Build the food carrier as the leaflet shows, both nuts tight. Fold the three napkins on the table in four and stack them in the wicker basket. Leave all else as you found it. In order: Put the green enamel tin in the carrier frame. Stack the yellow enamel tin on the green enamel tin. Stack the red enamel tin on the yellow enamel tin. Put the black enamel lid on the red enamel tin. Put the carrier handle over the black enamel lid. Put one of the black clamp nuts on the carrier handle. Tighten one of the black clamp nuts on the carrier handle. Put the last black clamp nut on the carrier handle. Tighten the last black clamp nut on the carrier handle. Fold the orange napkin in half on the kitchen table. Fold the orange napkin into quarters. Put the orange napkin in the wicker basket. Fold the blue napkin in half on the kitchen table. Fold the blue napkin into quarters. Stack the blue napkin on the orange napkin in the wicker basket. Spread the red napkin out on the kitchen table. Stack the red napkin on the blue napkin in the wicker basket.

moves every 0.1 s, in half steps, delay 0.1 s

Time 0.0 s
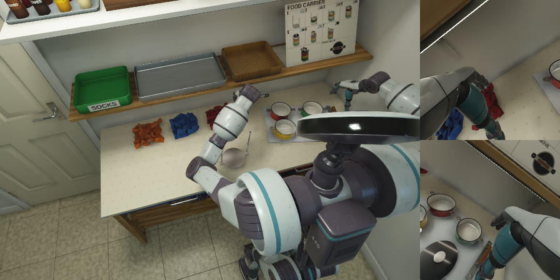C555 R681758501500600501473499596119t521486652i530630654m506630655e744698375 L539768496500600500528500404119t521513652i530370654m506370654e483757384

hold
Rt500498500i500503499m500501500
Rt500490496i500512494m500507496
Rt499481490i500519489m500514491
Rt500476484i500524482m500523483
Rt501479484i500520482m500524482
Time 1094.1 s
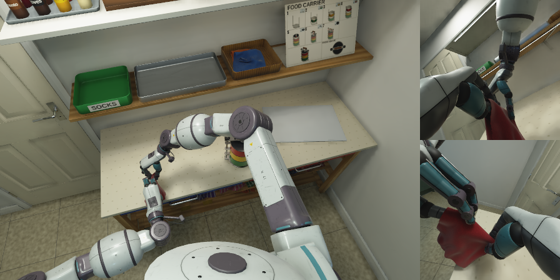C555 R420780390498596472401495490000t520544654i525564655m506564655e530664378 L425763372469561572525579444000t521449651i530432654m506435652e351730259

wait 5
R500490506503502501500e511498502
R498476511508504504500e523492505 L499496498
R496460518515506505500e534480505 L501494497
R496450518517508507500e537470504 L499492498
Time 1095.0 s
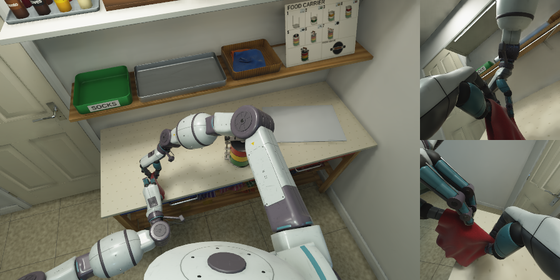C555 R420778391496597475401494491000t520544654i525564655m506564655e533663378 L425763372469561572525579444000t521449651i530432654m506435652e351730259

R498444518519512506500e536456500 L498490501498502501500
R499444515520516508500 L499486503496504499500
R503444514520518508500 L499482504496506499500
R507448512519520506500 L498480507495508498500
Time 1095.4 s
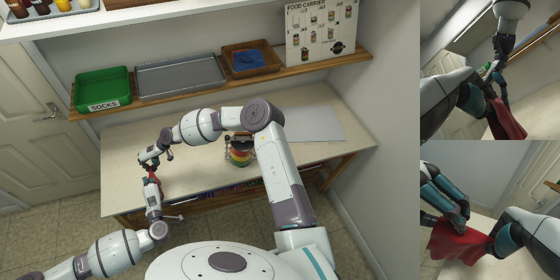C555 R419768395491599487400491497000t520544654i525564655m506564655e540654378 L425761372469562572524578443000t521449651i530432654m506435652e350729258

R512448517515522505500 L498476513493514498500
R516450520508524505500 L499470520490520497500
R524452525504526505500 L502464525489524498500
R529454528504526505500 L508460527489526498500e475440490
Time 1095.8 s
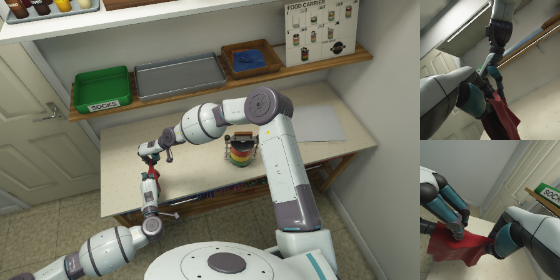C555 R421757399485599500402485511000t520544654i525564655m506564655e541638374 L425757374475566571520575438000t521449651i530431654m506435652e346722256

R532458529503524503500 L510456528489526498500e479442495
R534460528501524504500 L510454528489524498500e482448498
R537462527501524504500 L512454528490524497500e485452501
R539460526503524503500 L515454529491524499500
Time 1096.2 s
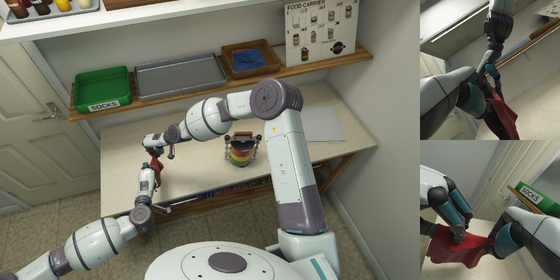C555 R426748405482598505406481529000t520544654i525564655m506564655e544626369 L427748380488571569510570429000t521449651i530431654m506435652e342711256

R540460524503524503500 L515452529489524500500
R542460521503524503500e520456478 L516452528489524498500
R544460516504524505500e532464482 L517456524490524497500
R545460513504522505500e536466481 L521456522493522498500e496472501
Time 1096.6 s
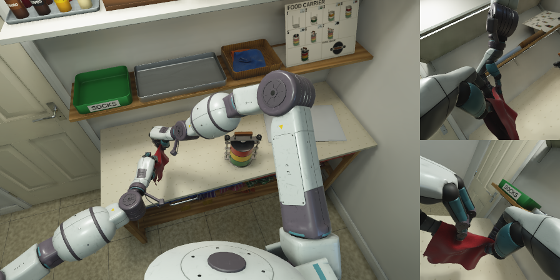C555 R436738411480597511414477547000t520544654i525564655m506564655e548615364 L431737387502577564496564423000t521449651i530432654m506435652e340702257

R545462512503520503500e538470482 L522458520496518499500e497472516
R544464510505520502500e541474483 L524462519496516499500
R546464509506520504500e544474482 L526462520498516501500
R545456512506520504500e543470478 L527456522500516500500
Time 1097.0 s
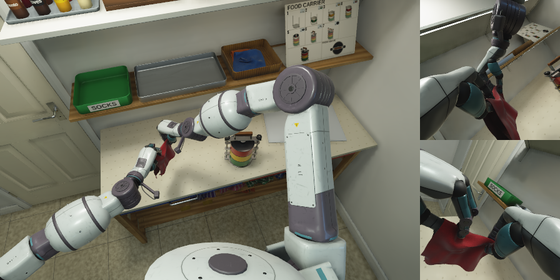C555 R445731413479596517424473559000t520544654i525564655m506564655e556610361 L436729391510579560486561422000t521449651i530432654m506435652e340696261

R546460511505520502500e550484486 L528460520498516501500
R547464506505520502500e561498493 L530462519497516499500
R548464508506520504500e571506496 L533462520497516499500
R548466508504518505500e571514498 L531466521498514501500
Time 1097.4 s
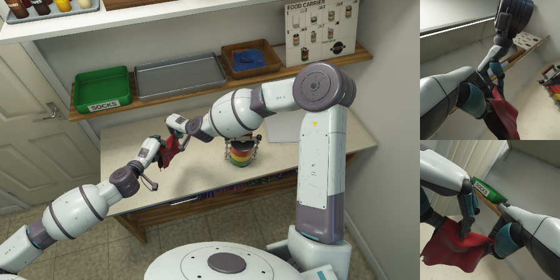C555 R455721416479595524434468568000t520544654i525564655m506564655e568606358 L442720395517580558477560424000t521449651i530432654m506435652e341690267

R546464511504518505500e576520498 L531460521500514500500
R546462509506520504500e572526500 L532460518498516501500
R544464505505520502500e573534501 L532462518498516501500
R543458506505520502500e575538501 L534456518500516500500
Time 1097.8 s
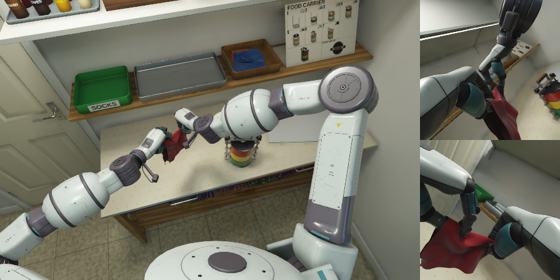C555 R465714418479593530446463576000t520544654i525564655m506564655e584610358 L449712400523580555468559426000t521449651i530432654m506435652e342684274

R544462505505520502500e568540501 L531460516498514501500
R543460506506520504500e562544501 L531456516498514501500
R539458503508520504500e556548503 L531456516498514501500
R540462500507520502500e550548503 L531460514497514499500
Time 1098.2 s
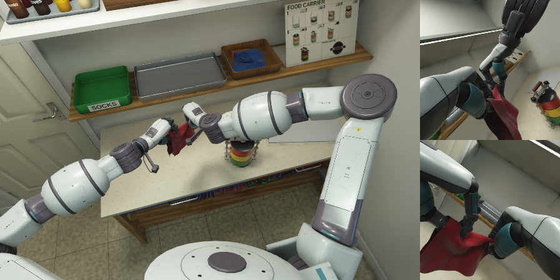C555 R474705420482591537458459581000t520544654i525564655m506564655e599618358 L456703403529581552460559430000t521449651i530432654m506435652e345674280

R538454499509520501500 L528452513500512500500
R539456497509518501500 L527454511500512500500
R536454493509518501500 L526454512500512500500
R536456493507520502500 L526454512500512500500
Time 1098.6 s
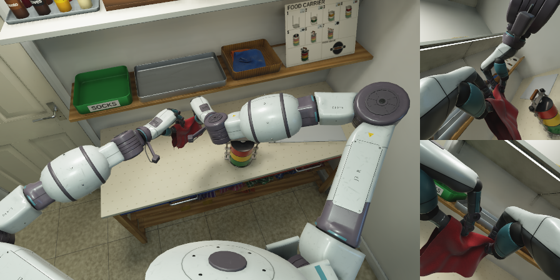C555 R483696420486588544471453584000t520544654i525564655m506564655e607623357 L463694406533581548454559434000t521449651i530432654m506435652e348664286

R535456492507520502500e518502491 L527456511500512500500e523428517
R537454491509520501500e521508493 L527456511500512500500e526422514
R537456491509520501500 L528454513498512501500e531420514
R535454490509518501500 L527454511498512501500e526438512
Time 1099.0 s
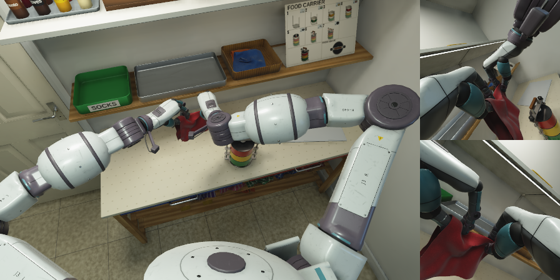C555 R491686418491586551484448584000t520544654i525564655m506564655e612623354 L469684409538581545448559438000t521449651i530432654m506434652e353649290

R526464491506514500500 L522460507500508500500e517470513
R518476491504512499500 L514474503500506500500
R508486497 L505488502
hold
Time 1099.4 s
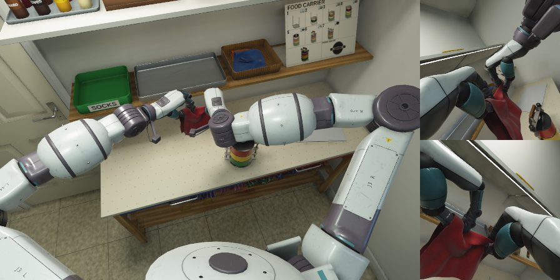C555 R498678416496583556493444583000t520544654i525564655m506564655e613620352 L474676410540581542444559442000t521449651i530432654m506434652e357641293

R501500502500500500500
hold
L502498499
L500498500
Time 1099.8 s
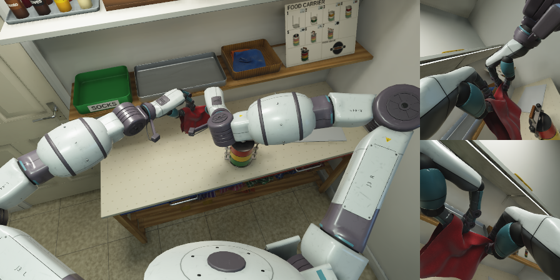C555 R497677417496583556494444583000t520544654i525564655m506564655e613620352 L474675410541581542444559442000t521449651i530432654m506434653e357641293

hold
hold
hold
hold
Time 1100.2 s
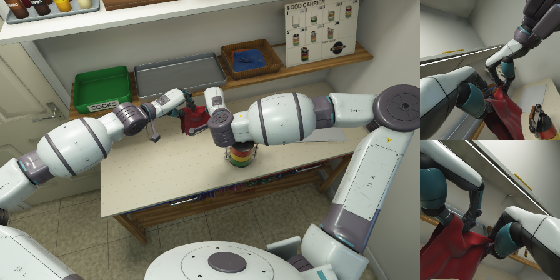C555 R498677417496583556494444583000t520544654i525564655m506564655e613620352 L474675410541581542444559442000t521449651i530432654m506434653e357641293

hold
hold
hold
hold
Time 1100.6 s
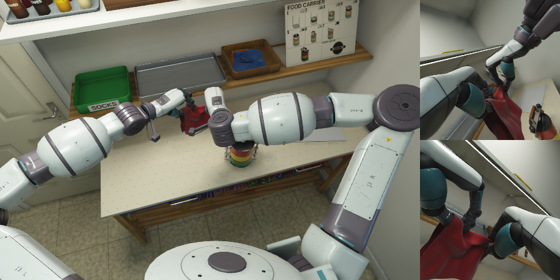C555 R498677417496583556494444583000t520544654i525564655m506564655e613620352 L475675410541581542444559442000t521449651i530432654m506434653e357641293

hold
hold
hold
hold
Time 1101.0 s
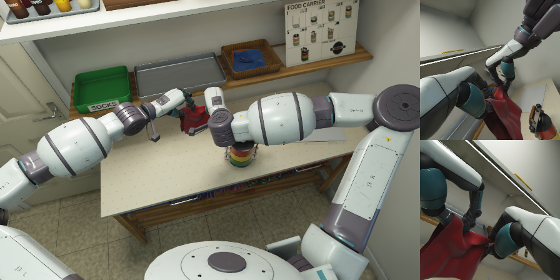C555 R498677417496583556494444583000t520544654i525564655m506564655e613620352 L474675410541581542444559442000t521449651i530432654m506434653e357641293

hold
hold
hold
hold
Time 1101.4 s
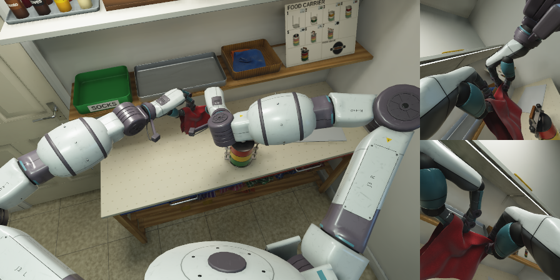C555 R498677417496583556494444583000t520544654i525564655m506564655e613620352 L474675410541581542444559442000t521449651i530432654m506434653e357641293

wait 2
B501498500
B503494500
B505490500
B506487500
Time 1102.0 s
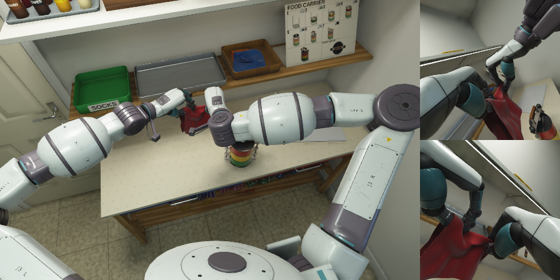C555 R498677417497583556494444583000t520544654i525564655m506564655e614620352 L475675411541581542444559442000t521449651i530432654m506434653e358641294

B508484500
B510480500
B512477500
B513474500
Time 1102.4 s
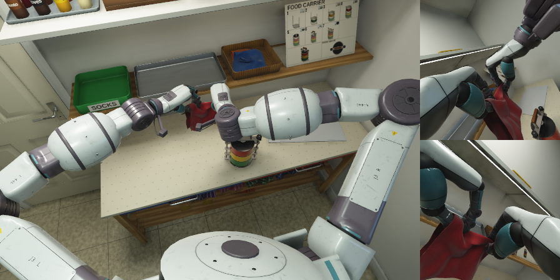C555 R504677422496583556494444583000t520544654i525564655m506564655e620620357 L481675416541581542444559442000t521449651i530432654m506434653e363641299

B514471500
B515469500
B517467500
B518465500
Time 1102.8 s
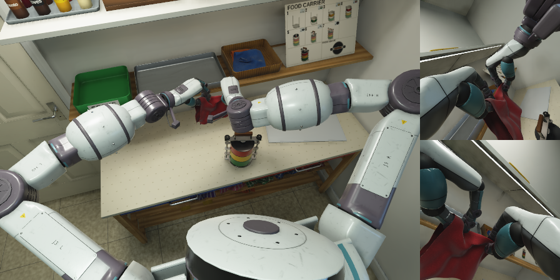C555 R514677431496583556494444583000t520544654i525564655m506564655e630620366 L491675425541581542444559442000t521449651i530432654m506434653e373641307

B518463500
B519462500
B519461500
B520460500
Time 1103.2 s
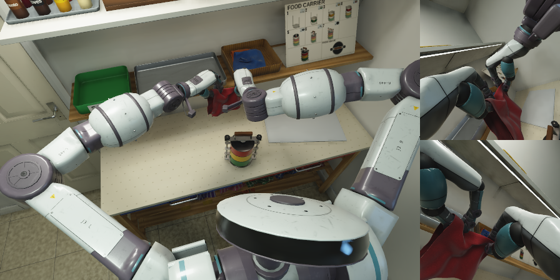C555 R527677443496583556494444583000t520544654i525564655m506564655e642620378 L504675436541581542444559442000t521449651i530432654m506434653e386641319

B520460500
B520460500
B519461500
B519461500
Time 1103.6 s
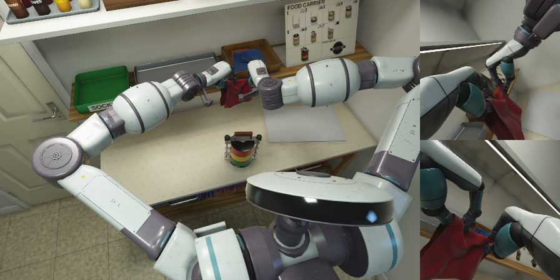C555 R541677455496583556494444583000t520544654i525564655m506564655e657620390 L518675449541581542444559442000t521449651i530432654m506434653e400641332

B519462500
B518464500
B517466500
B516468500
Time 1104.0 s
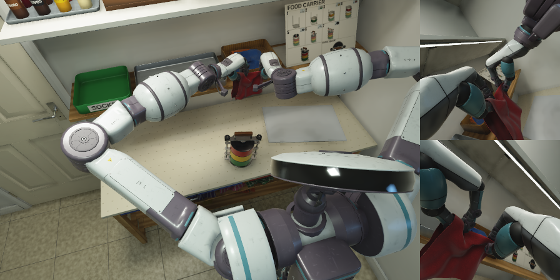C555 R553677466496583556494444583000t520544654i525564655m506564655e670620402 L530675460541581542444559442000t521449651i530432654m506434653e414641343

B515471500
B513473500
B512476500
B510479500
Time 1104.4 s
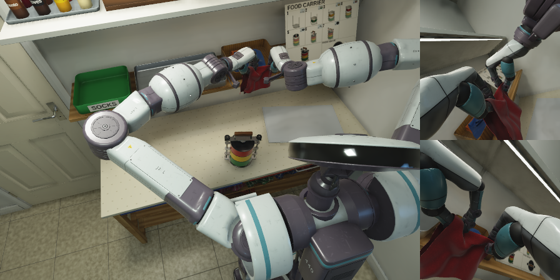C555 R564677476496583556494444583000t520544654i525564655m506564655e681620411 L541675470541581542444559442000t521449651i530432654m506434653e424641353

B509483500
B507486500
B505489500
B503493500
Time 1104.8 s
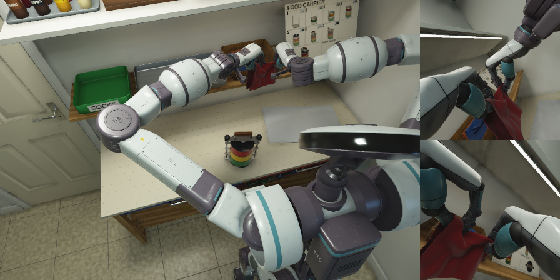C555 R572677483496583556494444583000t520544654i525564655m506564655e687620417 L549675476541581542444559442000t521449651i530432654m506434653e431641359

hold
hold
hold
hold
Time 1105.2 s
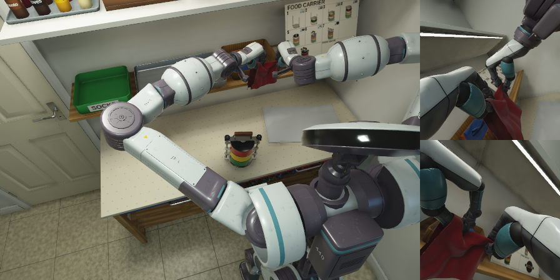C555 R573677484496583556494444583000t520544654i525564655m506564655e689620418 L550675477541581542444559442000t521449651i530432654m506434653e432641360

hold
hold
hold
hold
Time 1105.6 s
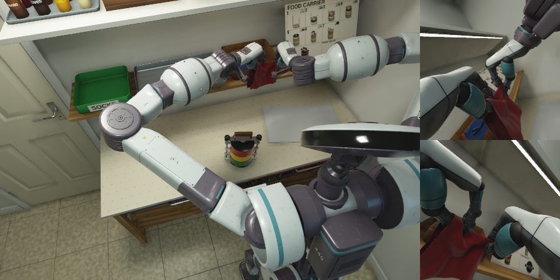C555 R573677483496583556494444583000t520544654i525564655m506564655e689620418 L550675477541581542444559442000t521449651i530432654m506434653e432641360

hold
hold
hold
hold
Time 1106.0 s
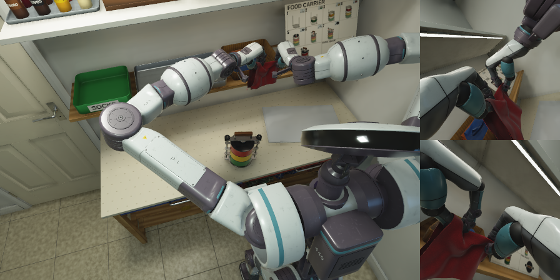C555 R573677483496583556494444583000t520544654i525564655m506564655e689620418 L550675477541581542444559442000t521449651i530432654m506434653e432641360

hold
R501494504 L501494504
R500488506502500499500 L500488506502500499500
R502480510504500501500 L500482513503500497500
R503478514504500501500 L500478517503500497500
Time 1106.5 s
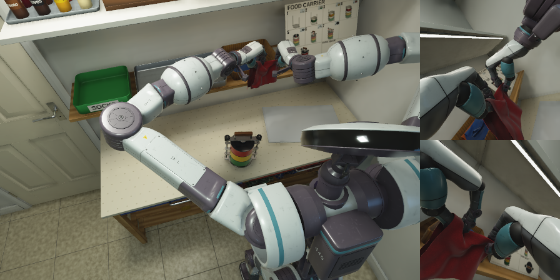C555 R573676484497583556494444582000t520544654i525564655m506564655e689620418 L550674478541581543444559442000t521449651i530432654m506434653e433641360

R504476516504500501500 L500476519503500497500
R502476518504500501500 L502476518503500497500
R500476519507500502500e499494496 L499478522503500497500
R499478522507500502500e499492496 L498480524505500496500
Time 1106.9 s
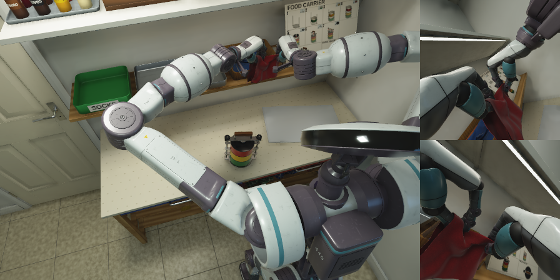C555 R573671487496581559494441581000t520544654i525564655m506564655e690620418 L550669482543579544445562444000t521449651i530432654m506434653e433643362

R497484522506500500500 L494486525504500494500
R496490525506500500500 L493490528504500494500
R494498525 L492498531503500497500
R493498528503500501500 L493498532
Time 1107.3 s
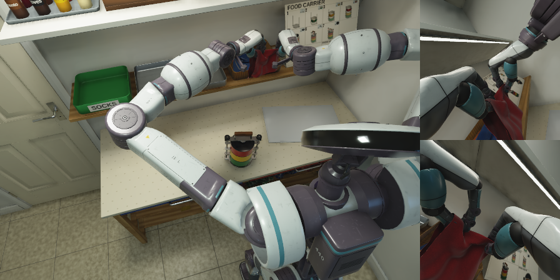C555 R573667492496578562495437578000t520544654i525564655m506564655e689619418 L550666487546576546447565446000t521449651i530432654m506434653e434648365

R493498528 L492496531502500499500
R493500528e486500507 L492498531
R492498526502500499500e488498507 L492500531501498497500
R492498526e491498505 L491500529
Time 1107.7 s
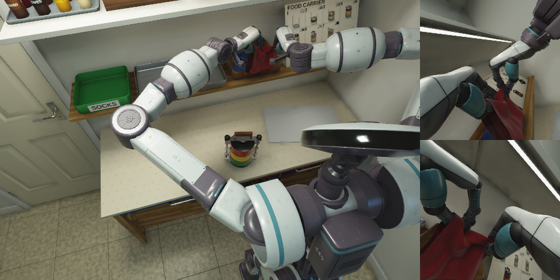C555 R571667498496577563495437577000t520544654i525564655m506564655e686620420 L548665494546575547447566446000t521449651i530432654m506434652e435654370

R492498526503500501500 L491496529504500499500
R493502528503500501500 L492504531
R493500528 L493500532
R493498528 L493498532m500505498e510514516
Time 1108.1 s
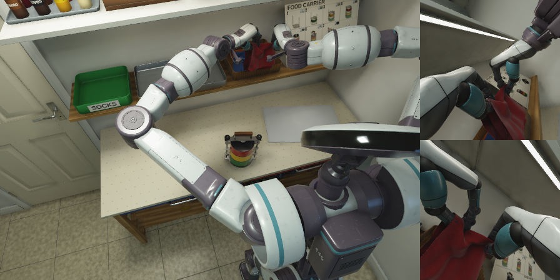C555 R570667503496577564495436577000t520544654i525564655m506564655e684620421 L546665499547574548448567447000t521449651i530432654m506434652e437659374

R494504525 L492504531e512510517
R494506524 L493504528
R494512519500500500500 L495512521500498500500t503480492
R497524514496500499500e494504506 L495528517497498503500i500516494
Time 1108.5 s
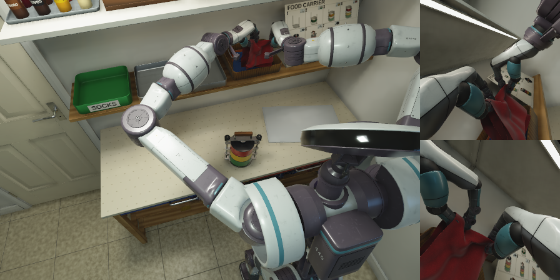C555 R568667510496576564495435576000t520544654i525564655m506564655e681621423 L544665507547574548448567447000t521449651i530432654m505435653e439662377

R498530511e492506507 L497528514
R499526509496500501500 L499526509497500503500
R499528504 L499526504m501505498
R499512503498500501500 L499512504
